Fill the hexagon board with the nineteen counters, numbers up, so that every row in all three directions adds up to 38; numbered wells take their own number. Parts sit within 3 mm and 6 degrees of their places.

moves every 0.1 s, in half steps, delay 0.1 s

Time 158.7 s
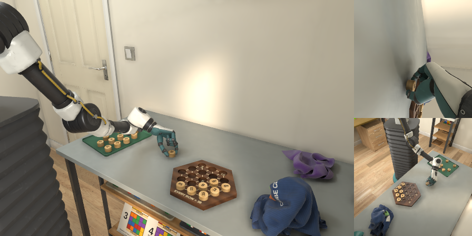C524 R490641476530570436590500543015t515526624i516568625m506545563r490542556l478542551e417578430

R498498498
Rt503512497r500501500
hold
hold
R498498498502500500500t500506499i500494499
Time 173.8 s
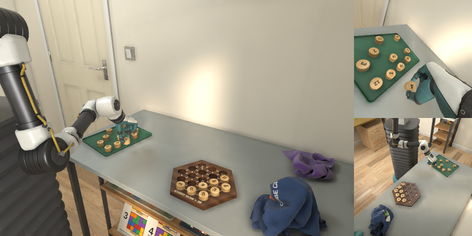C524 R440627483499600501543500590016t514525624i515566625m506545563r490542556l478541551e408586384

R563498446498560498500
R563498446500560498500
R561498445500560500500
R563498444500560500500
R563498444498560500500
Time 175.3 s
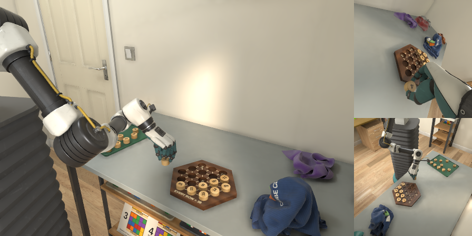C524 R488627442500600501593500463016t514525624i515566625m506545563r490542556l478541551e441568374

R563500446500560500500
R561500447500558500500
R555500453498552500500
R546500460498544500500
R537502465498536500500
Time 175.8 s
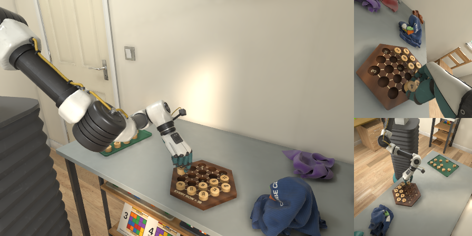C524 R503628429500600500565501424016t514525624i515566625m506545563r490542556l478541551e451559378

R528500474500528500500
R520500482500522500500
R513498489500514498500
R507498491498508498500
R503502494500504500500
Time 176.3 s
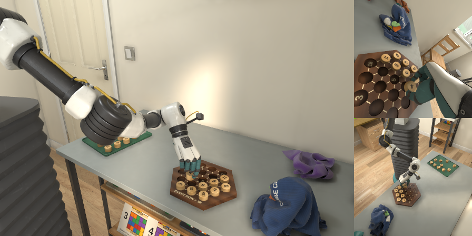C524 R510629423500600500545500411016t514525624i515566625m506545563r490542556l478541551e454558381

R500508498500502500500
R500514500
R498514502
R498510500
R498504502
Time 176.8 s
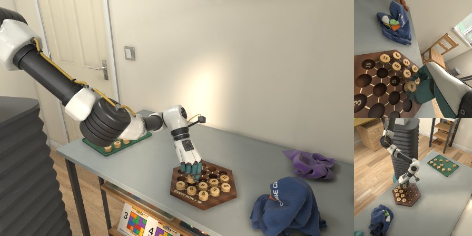C524 R511633422500600500544500410016t514525624i515566625m506545563r490542556l478541551e452560383

hold
R498500502
hold
hold
hold
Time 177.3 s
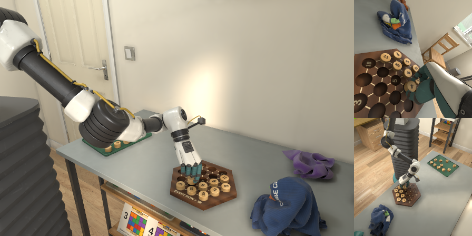C524 R511633422500600500544500410016t514525624i515566625m506545563r490542556l478541551e451561384

R498498500
R498500498
R498504500
R498506500
R498508502
R498508502
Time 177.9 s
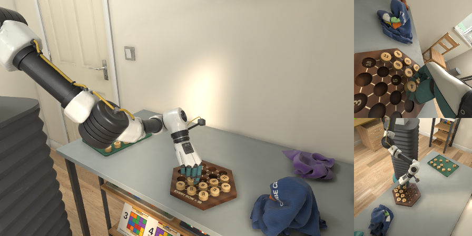C524 R511635422500600500544500410016t514525624i515566625m506545563r490542556l478541551e451562384

R498506502
R498504502
hold
hold
hold
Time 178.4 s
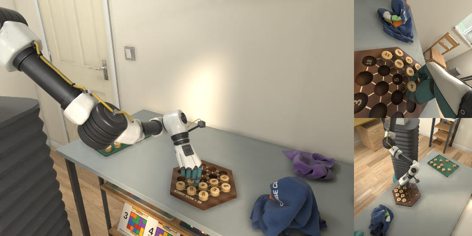C524 R511637422500600500544500410016t514525624i515566625m506545563r490542556l478541551e449564386

Rt501507499i501493499
R498496500500498500500t499500500i500499500
R498494500t500498500i500502500
R498492500t500496500i500504500
R498486500t500492500i500510500m500500502r500499502l500499501
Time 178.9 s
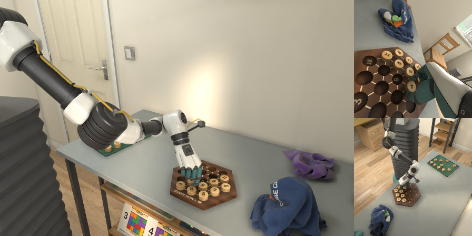C524 R511636422500600500544500410019t514522624i515569626m506545563r490542556l478541551e450563385

R498480502m500500506r500497503l501497503
R498478502t501496500i500506500r500499506l501498505
R498480500i500501500m500500506r500499504l500499503
R500484500m500500505r500500503l500500502
R500488500m500499505r500500502l500500502
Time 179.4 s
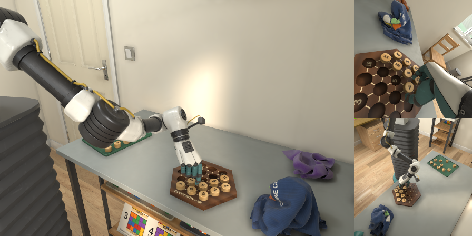C524 R511633422500600500544500410029t515516624i515577626m506544570r490540562l478539555e451561383

Rr500500502
Rr500500502
Rr500500502l501500502
R498496502r500500502
Rl500500502
R496492502500498500500
R494486503500496500500
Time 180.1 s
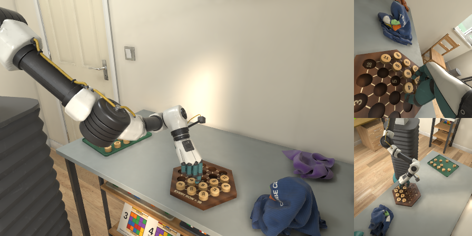C524 R511632422500600500544500410029t515516624i515577626m506543574r490540566l479539559e452560383

R487480511500490500500
R476478520500480500500
R463482529500470500500
R452486538500458500500
R444492545500450500500
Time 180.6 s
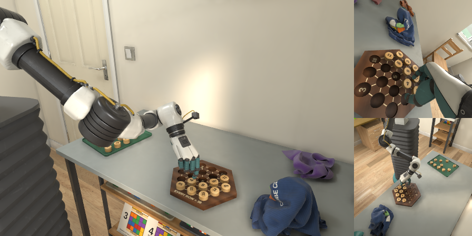C524 R507629425500600500555500417029t515516624i515577626m506543574r490540566l478539560e453558379

R437496552500444500500
R437498554500442500500
R437498556500442500500
R437498554500442500500
R435498554500442500500
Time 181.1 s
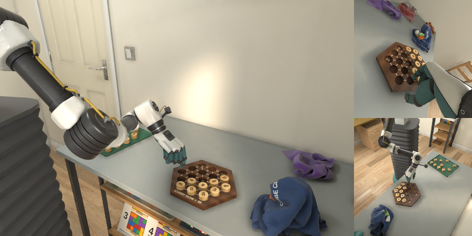C524 R492628439500600500589500454029t515516624i515577626m506543574r490540566l478539560e442567374

R435498554500442500500
R435498554500442500500
R437498554502442500500
R437498554502442500500
R435498556502442500500
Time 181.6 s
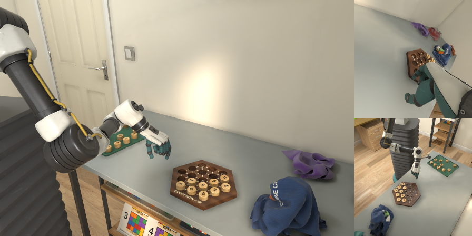C524 R476628451500600500600500501029t515516624i515577626m506543574r490540566l478539560e430574373

R435498556500442500500
R435498556500440500500
R437498554500440500500
R437498554502442500500
R435498554502442500500
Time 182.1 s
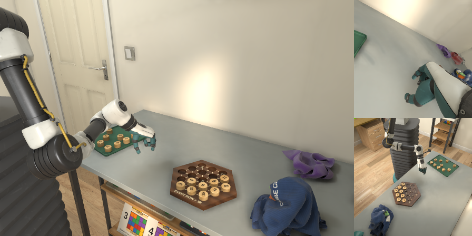C524 R463628463500600499590500544029t515516624i515577626m506543574r490540566l478539560e421579374

R435498554500442500500
R435500556500442500500
R437502556500442500500
R437504554500440502500
R437506554500440502500
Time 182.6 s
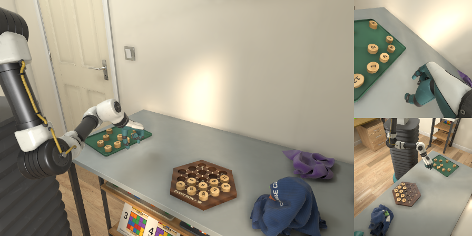C524 R446629478501600500555500584029t515516624i515577626m506543574r490540566l478539560e410585381

R437508554502442500500
R439510551500446500500
R443510547500448500500
R450510542500454500500
R459510534500462502500
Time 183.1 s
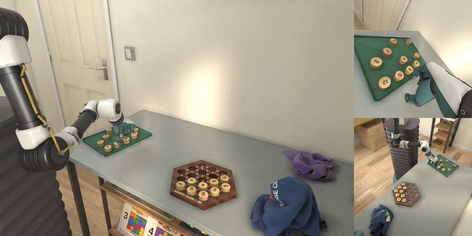C524 R432631490500600500512500599029t515516624i515577626m506543574r490540566l478539560e404587391

R470506525500472502500
R478504518500480500500
R485502513502488500500
R487500507500492500500
R494500503500496500500
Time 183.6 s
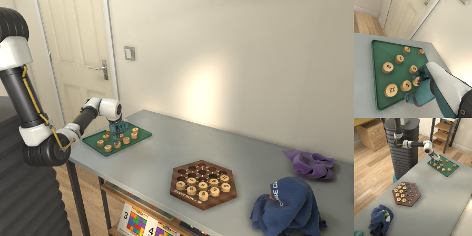C524 R426633495500600500493500600029t515516624i515577626m506543574r490540566l478539560e403588396

R496500502500498500500
hold
hold
hold
R498508502t500505500i500494500
R498518502
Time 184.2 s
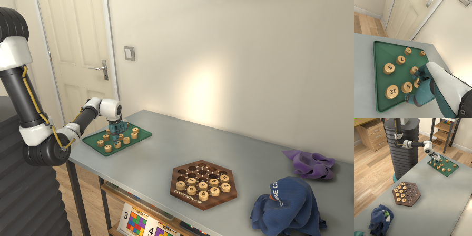C524 R425633495500600500491500600029t515516624i515577626m506543574r490540566l478539560e403588397

R498520500t500505500i500494500
R498516500t500505500i500493500
R498510500t500504500i500493500
Rt500504500i500493500
Rt500501499i500497499
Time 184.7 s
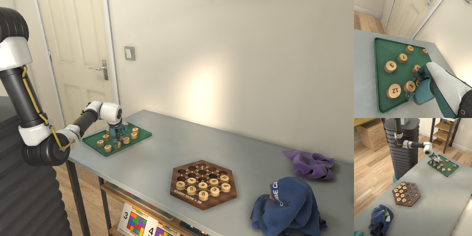C524 R425638495500600500491500600017t515523625i515568626m506543574r490540566l478539560e402588397

R498500500500502500500t500506499i501493498l500500499
Rt501511498i502489497m500500497r500500497l501500498
R498498500t501515497i502487496l501501497
Rt501514497m500500497
Ri502486496m500500497r500500497l501500497
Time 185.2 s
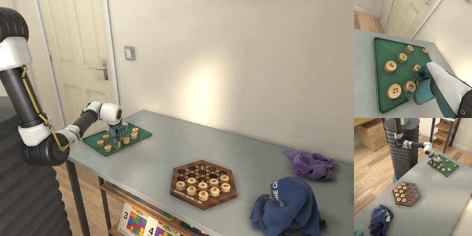C524 R425638495500600500492500600016t515524624i515566625m506543571r491540563l479539557e402588397

Rt501514497m500500497l500500498
R498492502m500500497r500500497l500500498
R498482500m500500497r499500497l500500498
R502468498500502500500
R507458495500504500500m500500497r500501497l500501498
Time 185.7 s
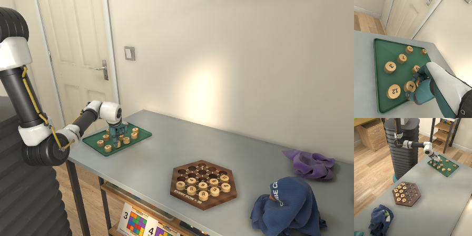C524 R425635495500600500492500600016t515524624i516565625m506544567r490540559l479539554e402588396

R521456488500508500500
R538460477500516500500
R562470463500524500500m500501498r499501499l500501499
R585480450500534500500
R602490437498540500500
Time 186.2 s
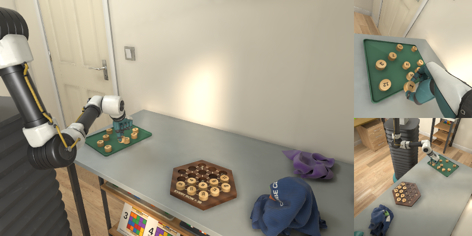C524 R437627488500600500508500600016t515524624i515565625m506544563r490541557l478541552e414585388

R611494432500544500500t502514497i501487497r500502499l500501499
R615496430500546498500
R619498431500548498500
R619498431500550500500
R619498431500548500500
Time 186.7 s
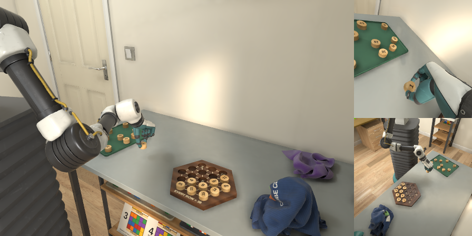C524 R463627473500600500541500591016t516524625i515566626m506545563r490543556l478542551e434572374

R617498430500548500500
R619498431500548498500
R619496431500550500500
R617496430500548500500
R617498430498548500500
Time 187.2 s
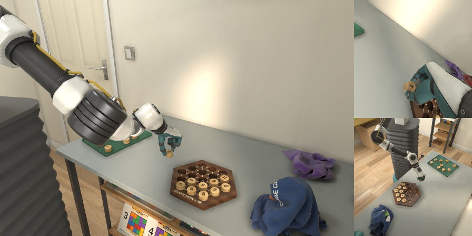C524 R492627456499600500574500567016t516524625i515566626m506545563r490543556l478542551e454549366

R619500431498548498500
R612500434500546498500
R604500437500542500500
R589502446500538500500
R572502456498530498500
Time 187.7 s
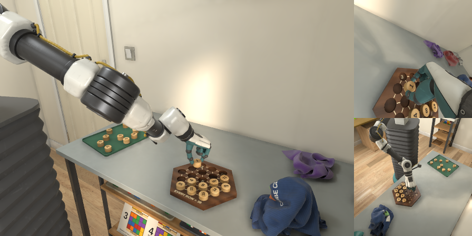C524 R522628439499600501594501533016t516524625i515566626m506545563r490543556l478542551e462538370

R553502467498524498500
R538500475498516498500
R526500484500512500500
R513500489500508500500t500514497i502486496
R507502495
